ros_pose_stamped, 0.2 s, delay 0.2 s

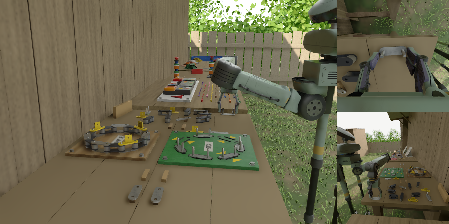R 515 -302 31, 0 0 -100, -100 7 0, 70. Base. Camera 641 1258 412, 12 -96 -25, -99 -12 0
pose: {position: {x: 0.5154, y: -0.3024, z: 0.0310}, orientation: {x: -0.681, y: 0.732, z: 0.001, w: 0.001}}
gripper: {position: 0.0695}
base: {forward: 0.0000, left: 0.0000, turn_left: 0.000}

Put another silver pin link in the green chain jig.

pose: {position: {x: 0.5154, y: -0.3024, z: 0.0290}, orientation: {x: -0.681, y: 0.732, z: 0.000, w: 0.000}}
gripper: {position: 0.0495}
base: {forward: -0.0002, left: 0.0002, turn_left: 0.000}
